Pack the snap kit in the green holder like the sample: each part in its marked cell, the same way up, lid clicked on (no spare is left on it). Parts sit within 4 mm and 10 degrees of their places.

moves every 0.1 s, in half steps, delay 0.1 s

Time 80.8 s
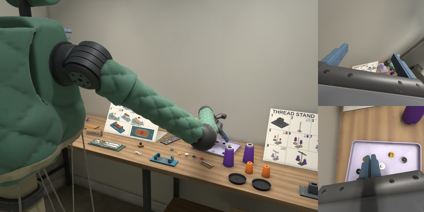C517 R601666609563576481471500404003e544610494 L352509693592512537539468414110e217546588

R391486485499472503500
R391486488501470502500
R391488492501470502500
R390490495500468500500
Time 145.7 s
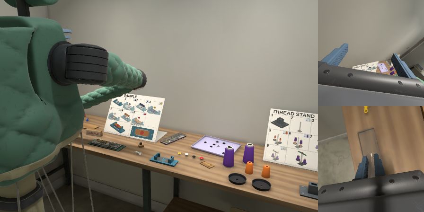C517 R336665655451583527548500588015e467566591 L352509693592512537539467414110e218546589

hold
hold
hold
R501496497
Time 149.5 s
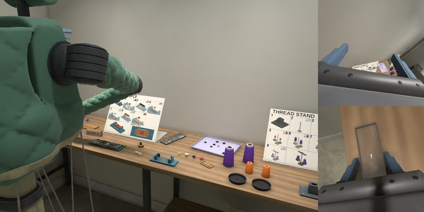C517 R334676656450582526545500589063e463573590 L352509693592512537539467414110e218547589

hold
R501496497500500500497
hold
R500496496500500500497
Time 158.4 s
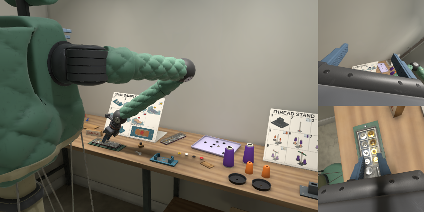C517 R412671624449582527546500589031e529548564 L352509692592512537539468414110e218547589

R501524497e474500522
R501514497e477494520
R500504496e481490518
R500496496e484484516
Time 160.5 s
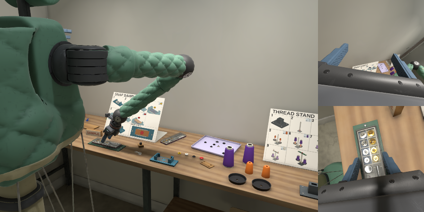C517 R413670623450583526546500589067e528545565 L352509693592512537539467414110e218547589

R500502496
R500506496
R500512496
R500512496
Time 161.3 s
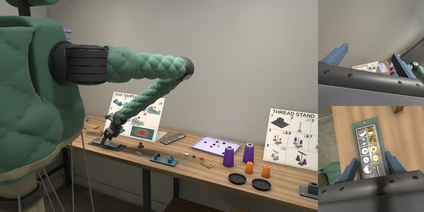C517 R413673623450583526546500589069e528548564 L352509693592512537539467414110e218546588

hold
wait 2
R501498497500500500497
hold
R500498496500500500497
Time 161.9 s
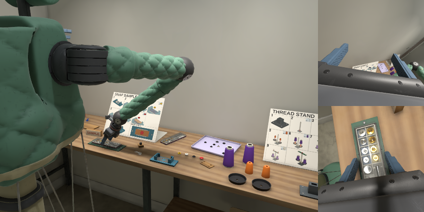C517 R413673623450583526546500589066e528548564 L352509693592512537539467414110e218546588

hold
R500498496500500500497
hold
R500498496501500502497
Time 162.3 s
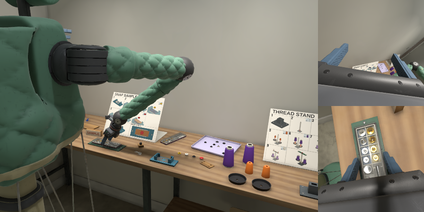C517 R413673623450583526546500589061e528548565 L352509693592512537539467414110e218546588

hold
R500498496500500500497
hold
R501496497
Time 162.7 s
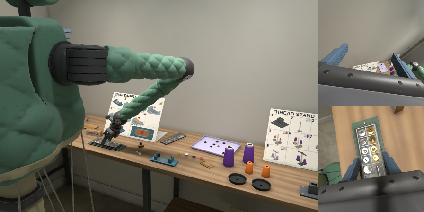C517 R413673623450582526546500589057e528548564 L352509693592512537539467414110e218546588

R500492496500500500497
R500492496
hold
R501496497
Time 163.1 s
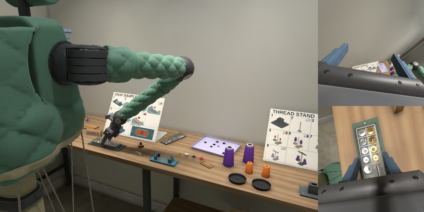C517 R413673623450583526546500589057e528547564 L352509693592512537539467414110e218546588

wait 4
R500496496
hold
R500496496
R500496496
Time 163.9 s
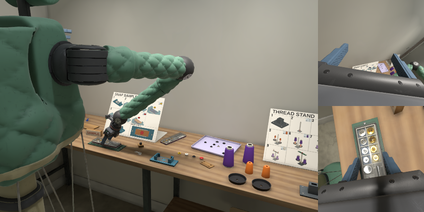C517 R413672623450583526546500589057e528547565 L352509693592512537539467414110e218546588

hold
hold
R500500496
R500504496
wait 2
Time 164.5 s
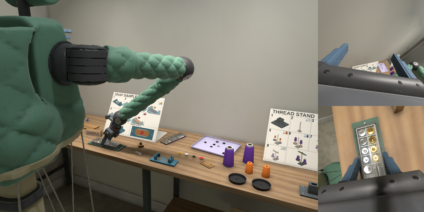C517 R413673623450582526546500589057e528547564 L352509693592512537539467414110e218546588

hold
R500496496500500500540
R500496496500500500540
R500498496500500500540
R500498496500500500540
R501498497500500500532
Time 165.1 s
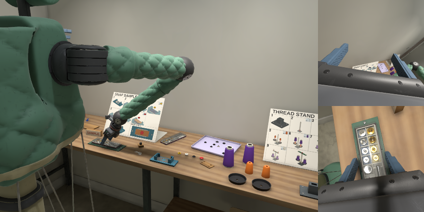C517 R413673623450583526546500589078e528547564 L352509693592512537539467414110e218546588

hold
hold
hold
R500484496
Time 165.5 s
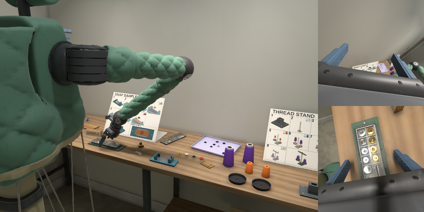C517 R413673623450583526546500589110e528547565 L352509693592512537539467414110e218546588

R499462494
R499442487500510500500
R504434475500524500500
R509438464500532500500e557560431
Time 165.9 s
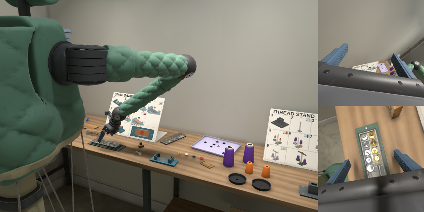C517 R413665622451583528551500586110e531544563 L352509693592512537539467414110e218546588

R508442463501534502500e546564436
R508448463501536502500e535556445
R506452464503538501500e523548456
R508454465503536501500e515542463
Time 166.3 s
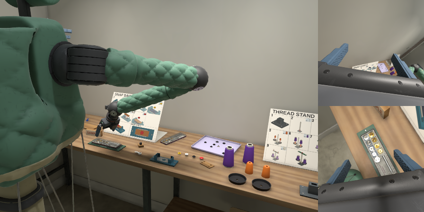C517 R415653614460582540571500571110e543557547 L353509693592512537539468414110e218547588

R506454464500536500500e512538470
R509452460500536500500e510532473
R509450453501536502500e506526478
R510450454503528501500e507512484
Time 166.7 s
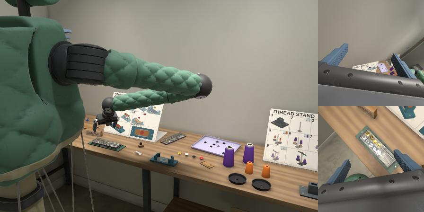C517 R416643607472582550587500549110e546565539 L352509693592512537539467414110e218547588

R509456455500518500500e507502489
R505468469500508500500
R503486485
hold
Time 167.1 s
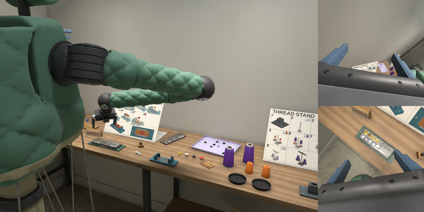C517 R418635599478582553592500538110e549566535 L352509693592512537539468414110e218546589

hold
hold
hold
hold
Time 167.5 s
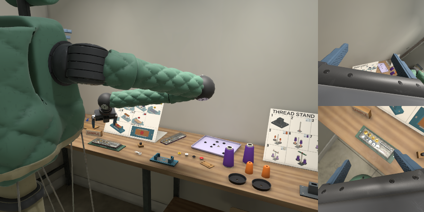C517 R418636599478582553592500539110e549566535 L352509693592512537539467414110e218546589

hold
hold
hold
hold
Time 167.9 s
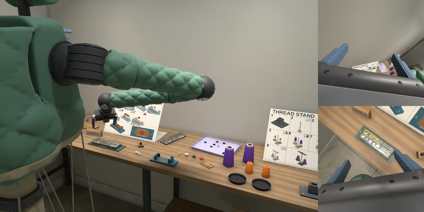C517 R418636599478582553592500539110e549566535 L352509693592512537539467414110e218546589

hold
hold
hold
hold
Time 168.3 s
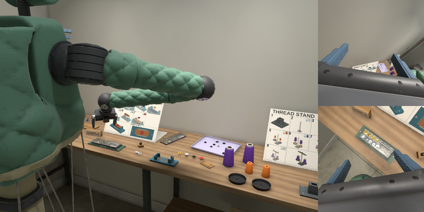C517 R418636599478582553592500539110e549566535 L352509693592512537539467414110e218546589

done
